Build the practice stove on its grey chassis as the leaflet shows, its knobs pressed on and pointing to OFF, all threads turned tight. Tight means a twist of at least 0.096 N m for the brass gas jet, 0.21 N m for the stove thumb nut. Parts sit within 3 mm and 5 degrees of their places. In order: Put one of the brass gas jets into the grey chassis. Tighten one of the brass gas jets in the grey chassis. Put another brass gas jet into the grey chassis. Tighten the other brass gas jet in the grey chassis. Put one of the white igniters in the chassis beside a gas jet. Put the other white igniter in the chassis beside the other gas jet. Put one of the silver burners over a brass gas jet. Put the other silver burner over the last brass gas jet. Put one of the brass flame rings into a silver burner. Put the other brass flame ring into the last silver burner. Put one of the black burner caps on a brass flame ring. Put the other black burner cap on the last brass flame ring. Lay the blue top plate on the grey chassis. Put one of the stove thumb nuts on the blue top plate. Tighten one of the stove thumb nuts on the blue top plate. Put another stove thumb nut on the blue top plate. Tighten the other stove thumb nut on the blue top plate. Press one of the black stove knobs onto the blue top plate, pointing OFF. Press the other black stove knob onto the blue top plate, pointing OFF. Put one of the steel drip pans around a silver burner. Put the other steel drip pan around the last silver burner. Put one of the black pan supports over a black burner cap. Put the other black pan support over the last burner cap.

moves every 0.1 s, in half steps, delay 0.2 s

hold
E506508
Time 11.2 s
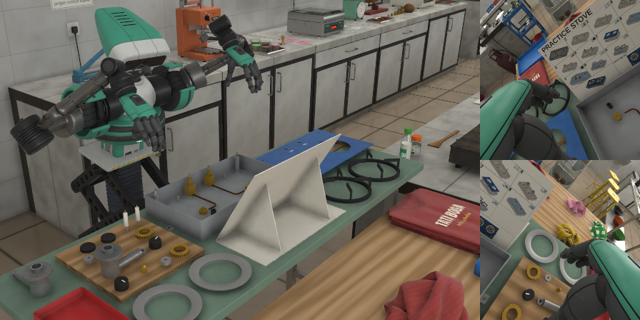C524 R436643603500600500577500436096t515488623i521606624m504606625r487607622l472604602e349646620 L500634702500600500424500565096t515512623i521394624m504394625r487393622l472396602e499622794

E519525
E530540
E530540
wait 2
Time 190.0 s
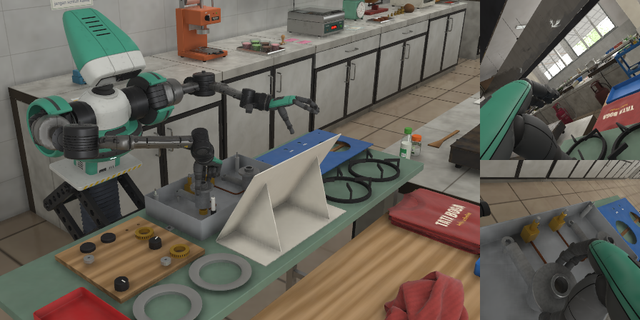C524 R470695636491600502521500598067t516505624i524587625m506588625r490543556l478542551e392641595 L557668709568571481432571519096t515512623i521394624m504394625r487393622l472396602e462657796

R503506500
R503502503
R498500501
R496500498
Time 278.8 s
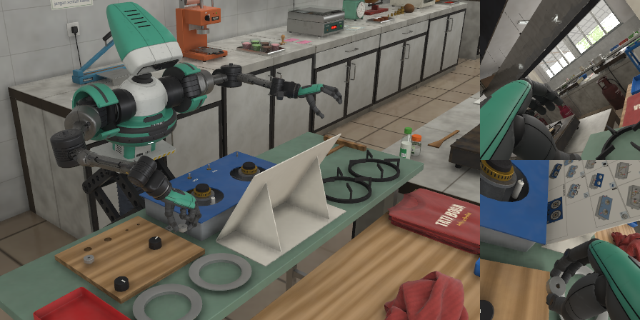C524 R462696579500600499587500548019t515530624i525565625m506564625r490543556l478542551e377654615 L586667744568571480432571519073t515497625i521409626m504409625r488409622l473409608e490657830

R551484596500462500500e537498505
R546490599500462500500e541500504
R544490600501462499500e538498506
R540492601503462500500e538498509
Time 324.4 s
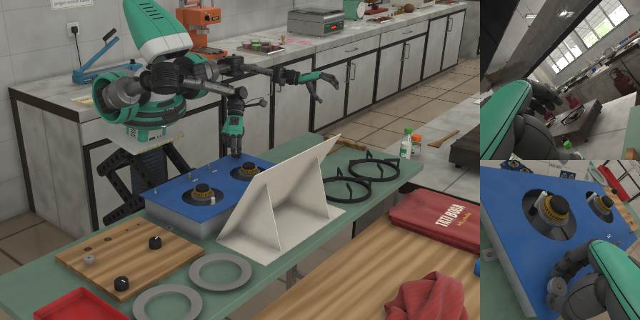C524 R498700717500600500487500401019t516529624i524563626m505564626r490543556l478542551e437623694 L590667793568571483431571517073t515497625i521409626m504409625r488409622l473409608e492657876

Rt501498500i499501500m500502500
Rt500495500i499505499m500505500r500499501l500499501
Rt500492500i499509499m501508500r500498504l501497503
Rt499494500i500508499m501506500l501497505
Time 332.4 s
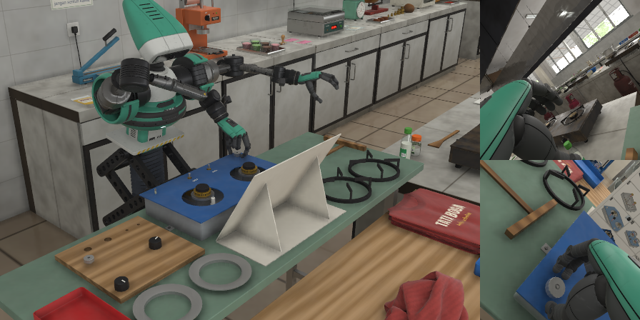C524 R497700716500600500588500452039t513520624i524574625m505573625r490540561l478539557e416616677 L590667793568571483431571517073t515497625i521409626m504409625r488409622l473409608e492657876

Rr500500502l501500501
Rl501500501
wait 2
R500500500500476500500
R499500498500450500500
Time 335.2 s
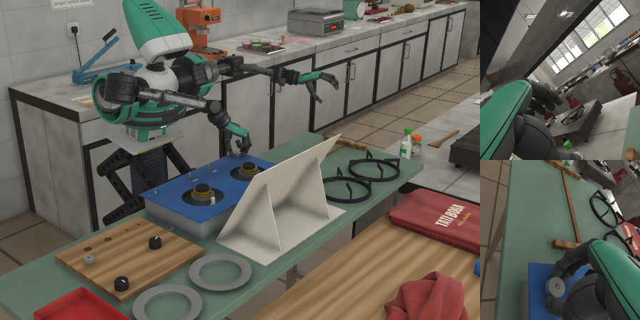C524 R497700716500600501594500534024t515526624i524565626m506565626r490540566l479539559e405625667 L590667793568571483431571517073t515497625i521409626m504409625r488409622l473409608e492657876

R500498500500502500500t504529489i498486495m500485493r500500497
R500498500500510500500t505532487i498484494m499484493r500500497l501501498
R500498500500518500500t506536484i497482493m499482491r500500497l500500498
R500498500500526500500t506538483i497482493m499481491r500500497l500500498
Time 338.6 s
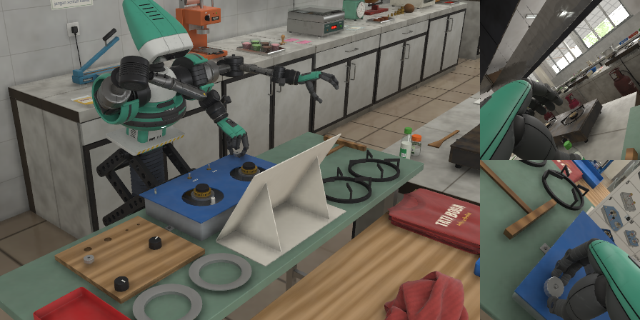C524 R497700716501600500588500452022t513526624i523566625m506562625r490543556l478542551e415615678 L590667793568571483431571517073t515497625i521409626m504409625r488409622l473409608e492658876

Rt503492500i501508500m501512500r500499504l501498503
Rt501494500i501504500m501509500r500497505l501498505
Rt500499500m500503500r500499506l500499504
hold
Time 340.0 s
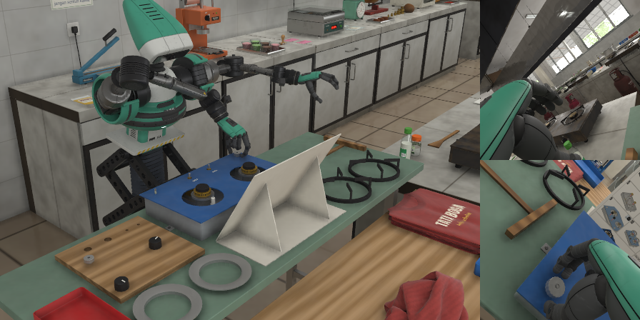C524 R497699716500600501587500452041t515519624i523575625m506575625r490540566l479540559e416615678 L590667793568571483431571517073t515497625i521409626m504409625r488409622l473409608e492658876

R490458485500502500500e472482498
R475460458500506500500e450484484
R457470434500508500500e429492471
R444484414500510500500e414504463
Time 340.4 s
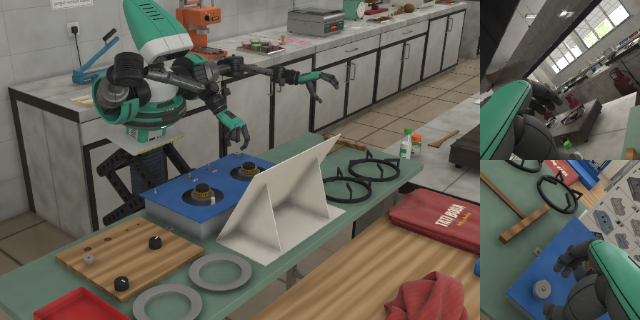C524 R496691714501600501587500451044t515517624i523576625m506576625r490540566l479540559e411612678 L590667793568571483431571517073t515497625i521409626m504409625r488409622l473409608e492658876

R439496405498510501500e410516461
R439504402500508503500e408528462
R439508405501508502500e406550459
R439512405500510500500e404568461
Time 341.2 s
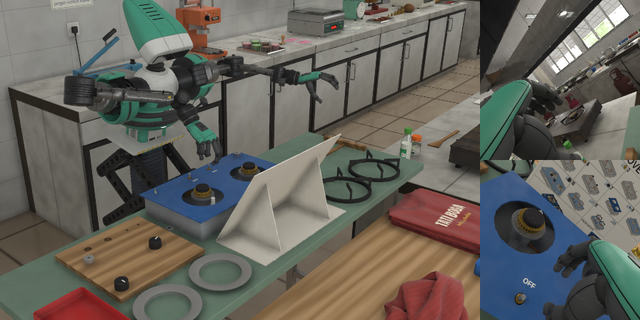C524 R471690676500600501580500440044t515517624i523576625m506576625r490540566l479540559e374625663 L590667793568571483431571517073t515497625i521409626m504409625r488409622l473409608e492658876

R437512404498510501500
R439512405500510500500
R439512405500510500500
R439510402498510501500
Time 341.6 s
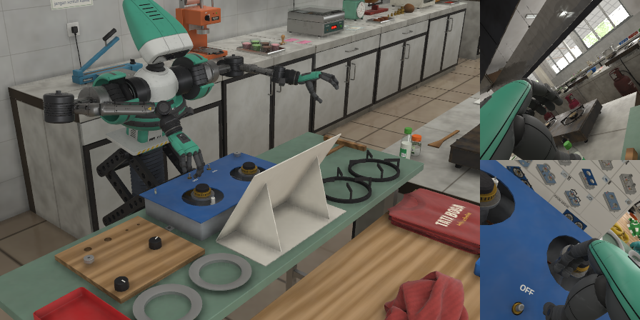C524 R458693656500600501575500434044t515517624i523576625m506576625r490540566l479540559e356639663 L590667793568571483431571517073t515497625i521409626m504409625r488409622l473409608e492658876

R439510402498510501500
R439512405500510500500
R439514405500510500500
R439512405498510501500
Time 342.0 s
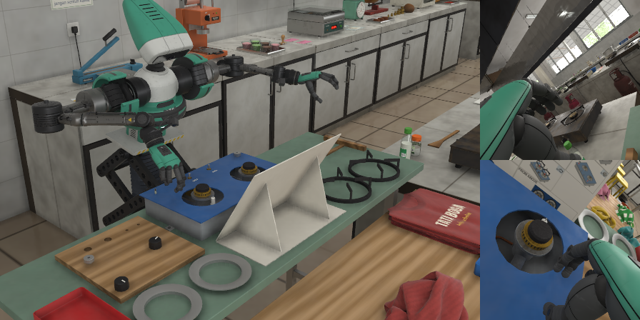C524 R447695638500600501571500429044t515517624i523576625m506576625r490540566l479540559e345648667 L590667793568571483431571517073t515497625i521409626m504409625r488409622l473409608e492658876

R437512404498510501500
R439510405498510501500
R439510405500510500500
R439510405499510498500
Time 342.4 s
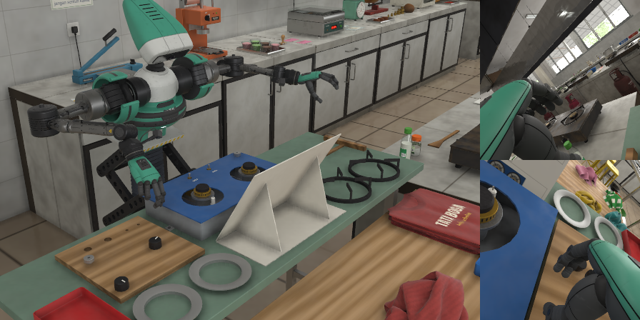C524 R432698615500600501565501424044t515517624i523576625m506576625r490540566l479540559e340652670 L590667793568571483431571517073t515497625i521409626m504409625r488409622l473409608e492658876

R439512405497510500500
R439512405498510501500
R439512405498510501500
R437512404498510501500
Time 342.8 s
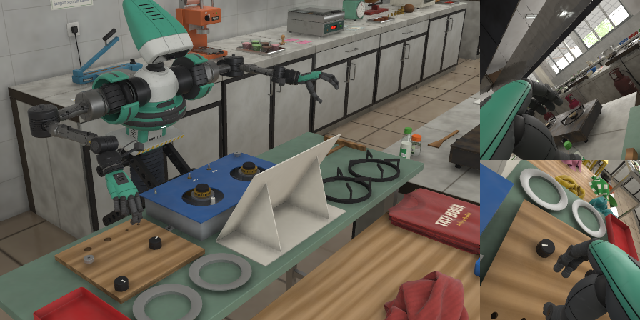C524 R419701595500600501560500420044t515517624i523576625m506576625r490540566l479540559e340652670 L590667793568571483431571517073t515497625i521409626m504409625r488409622l473409608e492658876

R439512405500510500500
R442510410500510500500
R449510418497508500500e552486475
R459508435497506500500e549488480
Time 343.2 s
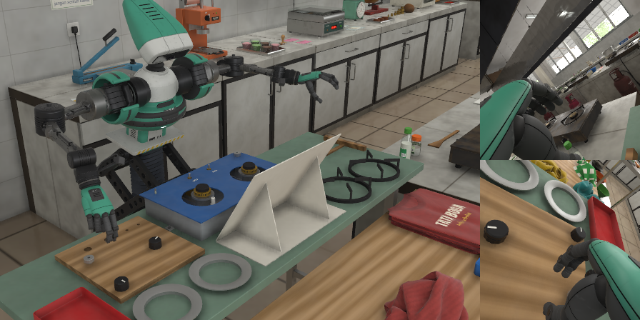C524 R406703575500600502554501416044t515517624i523576625m506576625r490540566l479540559e346650666 L590667793568571483431571517073t515497625i521409626m504409625r488409622l473409608e492658876

R473504455
R488502479498502501500
R496500493498502501500
R500498500
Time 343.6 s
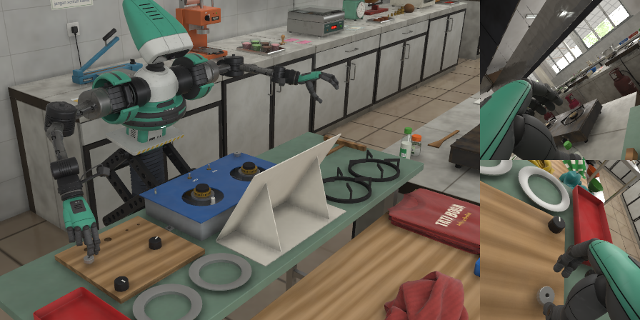C524 R399705563501600501551501414044t515517624i523576625m506576625r490540566l479540559e356648661 L590667793568571483431571517073t515497625i521409626m504409625r488409622l473409608e492657876

hold
hold
R497516505
R492530509
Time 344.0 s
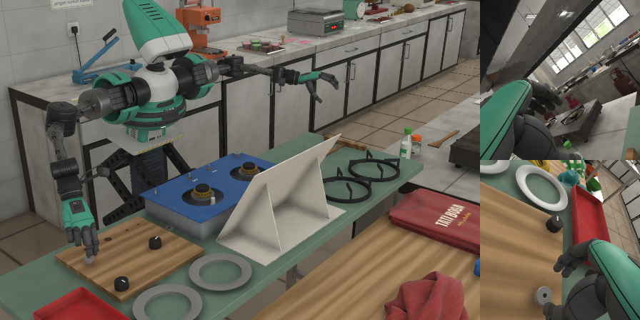C524 R398705563500600500550500413044t515517624i523576625m506576625r490540566l479540559e357648661 L590667793568571483431571517073t515497625i521409626m504409625r488409622l473409608e492657876

R491534508500502500500
R495528504
R498526501
R500524500
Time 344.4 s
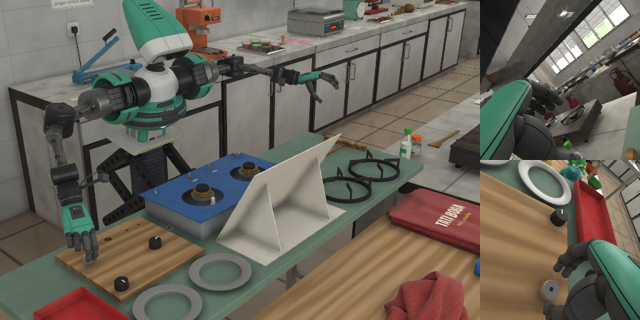C524 R397710564500600500549500413044t515517624i523576625m506576625r490540566l479540559e355649662 L590667793568571483431571517073t515497625i521409626m504409625r488409622l473409608e492657876

R500514500
hold
hold
Rt500503500i500498500m500498500
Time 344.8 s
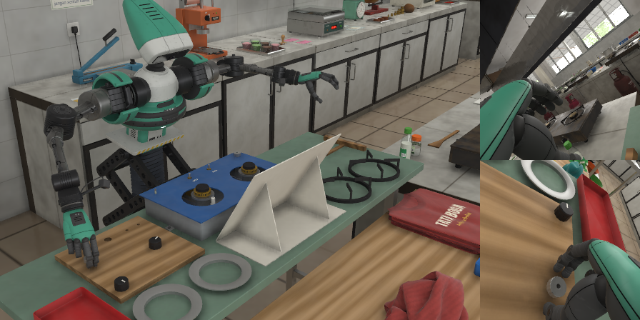C524 R397714564500600500549500413044t515517624i523576625m506576625r490540566l479540559e356651662 L590667793568571483431571517073t515497625i521409626m504409625r488409622l473409608e492657876

Rt500505500i500496500m500496500
R500500500t500505500i500496500m500496500
Rt500504500i500496500m500496500
Rt500504500i500496500m500496500
Ri500496500m500496500
Rt500503500i500496500m500496500
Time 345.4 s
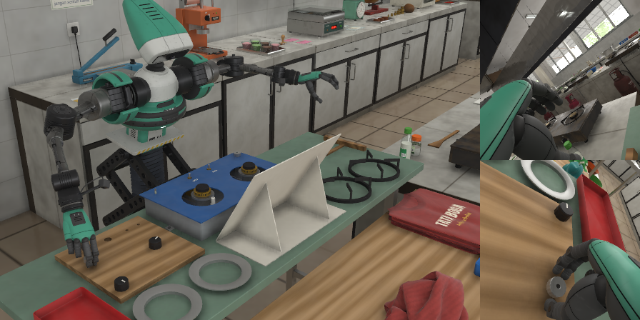C524 R397714564500600500549500413034t515523624i523572625m506572625r490540566l479540559e356651662 L590667793568571483431571517073t515497625i521409626m504409625r488409622l473409608e492657876

Rt500504500i500496500m500496500
Ri500496500m500496500
Rt500504500i500496500m500496500
Rt500499500i500496500m500501500
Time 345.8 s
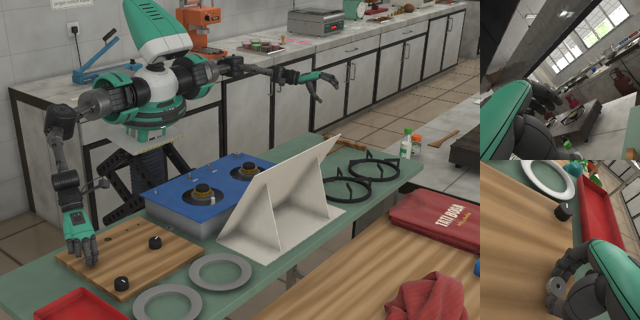C524 R397714564500600500549500413026t515526624i523567625m506567625r490540566l479540559e356651662 L590667793568571483431571517073t515497625i521409626m504409625r488409622l473409608e492657876

Rt501509498i500497499m500497499r500501499
Rt502519495i499493498m500492497r500500497l500500498
Rt502520494
Rt501517495i499493498m500492497r500500497l500500497
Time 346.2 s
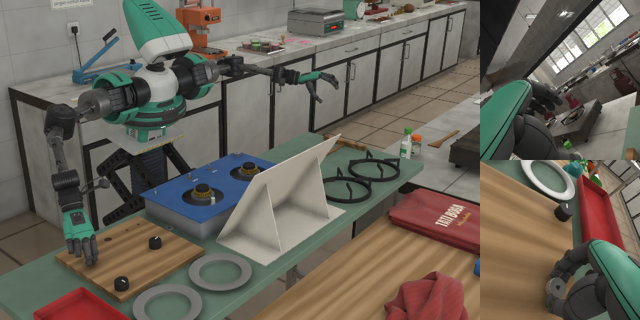C524 R397714564500600500549500413024t515526625i524564626m506566625r490540566l479540559e356651662 L590667793568571483431571517073t515497625i521409626m504409625r488409622l473409608e492657876

Rt501517495i499491498m500490497r500500497
Ri499491497r500500497l501501498
Rr500500497l501501498
hold
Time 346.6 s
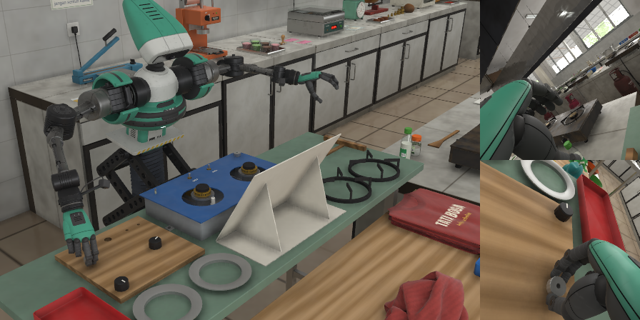C524 R397714564500600500549500413020t516530624i524564625m506565625r491540563l479540556e356651662 L590667793568571483431571517073t515497625i521409626m504409625r488409622l473409608e492657876

Rr499500497l500500498
hold
Ri498492498r500501498l500500498
hold
R500498500
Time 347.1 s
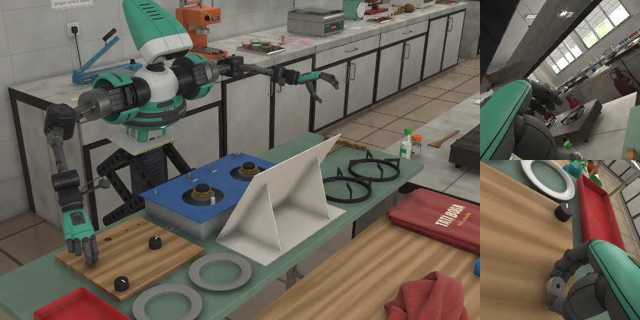C524 R397714564500600500549500413020t516529624i524563625m507565626r490540558l479541553e356651662 L590667793568571483431571517073t515497625i521409626m504409625r488409622l473409608e492657876

R500482503500498500500r499501499l500501499
R502464506500494500500
R511448525500484500500
R521440547500476500500m499490496r500502499
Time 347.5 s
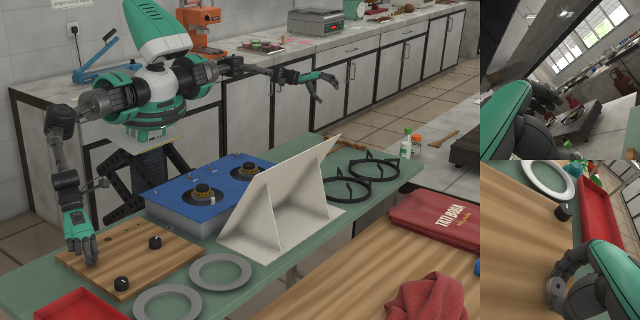C524 R397713564500600500550500413020t516529624i524564625m507565626r490541557l479541552e355651662 L590667793568571483431571517073t515497625i521409626m504409625r488409622l473409608e492658876

R531440571500470500500t501520494i498490497m499489496
R539446587500466500500t502522492i498489496m499488494
R543454597502464499500t502525491i498488496m500487494
R545460600502464499500
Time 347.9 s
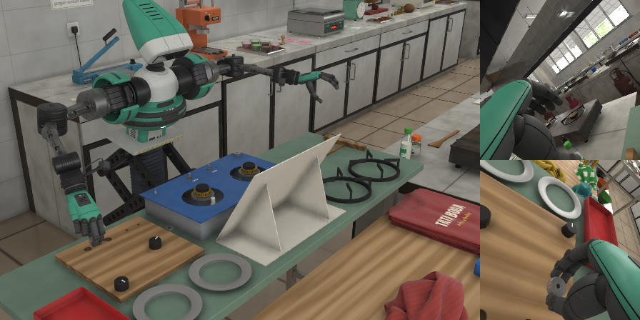C524 R401702573500600500562500422020t516529624i524564625m506565626r490543556l478542551e347650665 L590667793568571483431571517073t515497625i521409626m504409625r488409622l473409608e492657876

R545464600502464499500m500488495
R545466603503462500500
R545466603503462500500
R547466602503464500500
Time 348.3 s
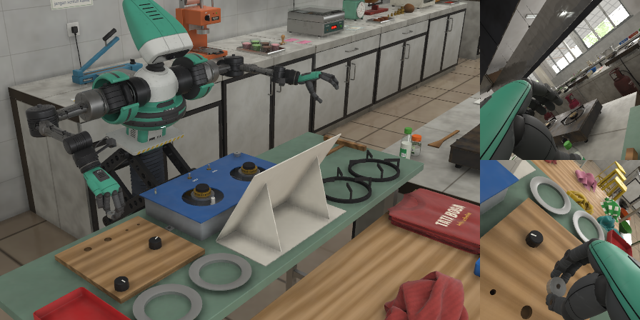C524 R410693593500600499580499440020t516529624i523563625m506564625r490543556l478542551e337653671 L590667793568571483431571517073t515497625i521409626m504409625r488409622l473409608e492657876

R547468602503464500500e492510509
R548468603503462500500e497508505
R546472605502462499500e500504503
R548476603502464499500e502498499
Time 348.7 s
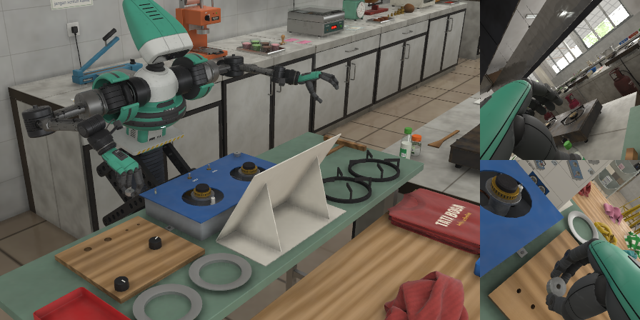C524 R420686615500600499593500463020t516529624i523563625m506564625r490543556l478542551e334655674 L590667793568571483431571517073t515497625i521409626m504409625r488409622l473409608e492658876

R544494599503466500500
R538512586503468500500
R525528555503478500500
R511538525502484499500
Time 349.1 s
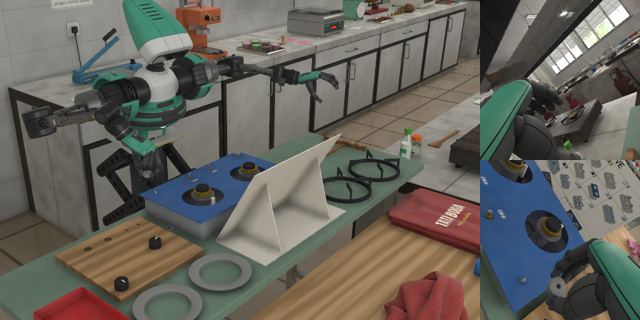C524 R428682633500600499599500485020t516529624i523563625m506564625r490543556l478542551e334655674 L590667793568571483431571517073t515497625i521409626m504409625r488409622l473409608e492658876

R502526506502470499500
R498510501500446500500
R500500500501418502500
R503500500501398502500
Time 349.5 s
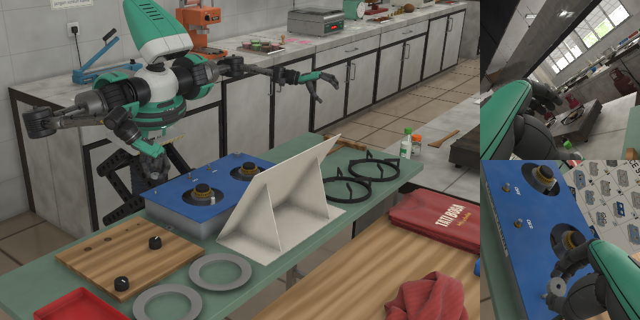C524 R433688643500600499600500502019t516529624i523563625m506564625r490543556l478542551e334655674 L590667793568571483431571517073t515497625i521409626m504409625r488409622l473409608e492658876

R503500500500388500500e579454454
R502500499500386500500
R500498500500386500500e595454464 Le501496502
R500502500501386502500
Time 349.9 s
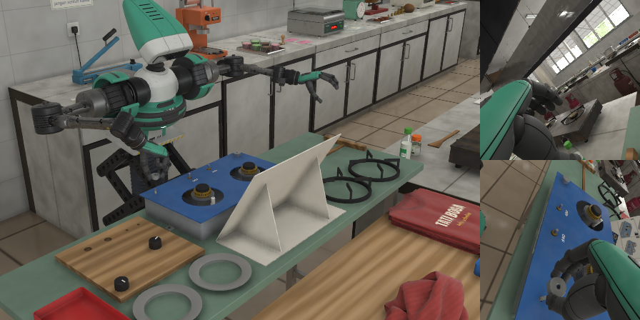C524 R433688643500600499573501568019t516529624i523563625m506564625r490543556l478542551e346648666 L590667793568571483431571517073t515497625i521409626m504409625r488409622l473409608e492657876

R500498500500386500500t501525491
R500500500500390503500e581482484
R500498500498406501500
R500498500498430501500e544478500 Le500504500
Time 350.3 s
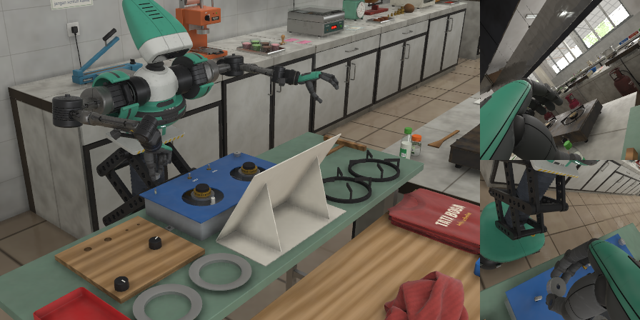C524 R433688643501600500500500600019t516529624i523563625m506564625r490543556l478542551e366641660 L590667793568571483431571517073t515497625i521409626m504409625r488409622l473409608e492657877

R497498500498460501500
hold
hold
hold
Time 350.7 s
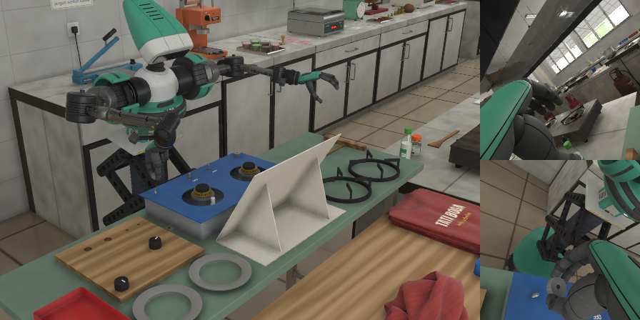C524 R433688643501600500450500587020t515529624i523563625m506564625r490543556l478542551e375637659 L590667793568571483431571517073t515497625i521409626m504409625r488409622l473409608e492658876

hold
hold
R501516492
R500530484501500502500
R498534486
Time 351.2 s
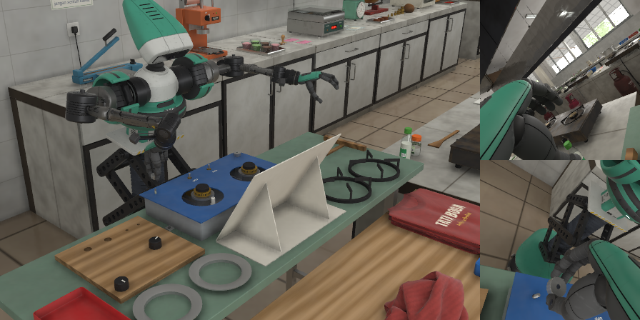C524 R432688643500600500450501586020t515529624i523563625m506564625r490543556l478542551e375637659 L590667793568571483431571517073t515497625i521409626m504409625r488409622l473409608e492658876

R499526493
R499514498
hold
hold
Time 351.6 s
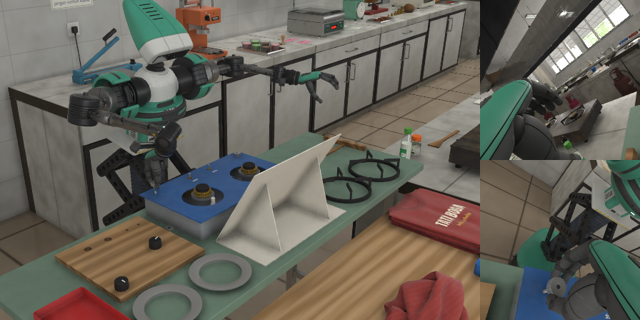C524 R433694640499600500449499586020t515529624i523563625m506564625r490543556l478542551e377639658 L590667793568571483431571517073t515497625i521409626m504409625r488409622l473409608e492658876

hold
R500502500
R500504500499500498500
R498504501
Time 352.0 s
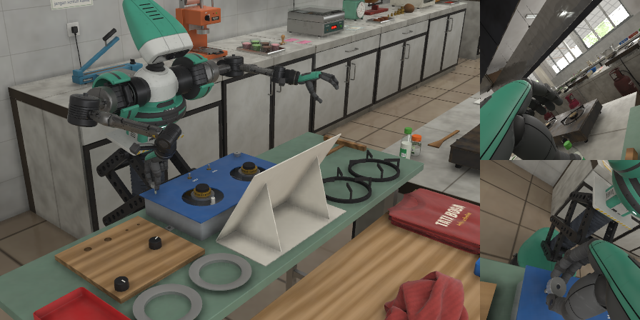C524 R432695640500600500450500586020t515529624i523563625m506564625r490543556l478542551e377640658 L590667793568571483431571517073t515497625i521409626m504409625r488409622l473409608e492658876

R498504501
R500504503
hold
R501502502
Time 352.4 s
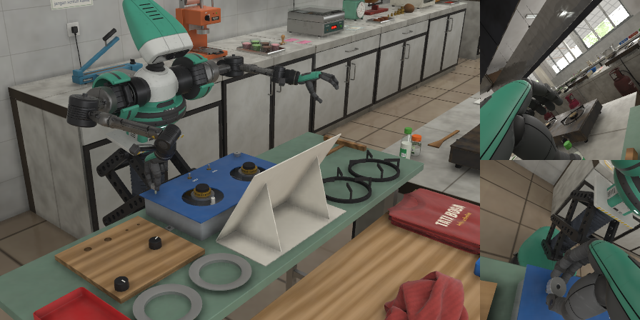C524 R432696641500600500450500586020t515529624i523563625m506564625r490543556l478542551e376640658 L590667793568571483431571517073t515497625i521409626m504409625r488409622l473409608e492658876

R500504500
R500506500t500525491e503496500
R499506498e503494500
R500504500
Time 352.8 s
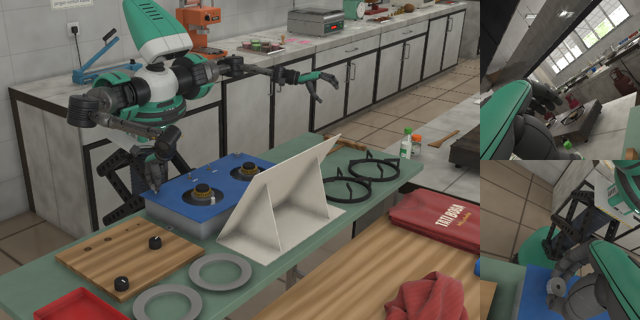C524 R432697641500600500450500586019t515529624i523563625m506564625r490543556l478542551e376640658 L590667793568571483431571517073t515497625i521409626m504409625r488409622l473409608e492658876

hold
hold
hold
R500506500
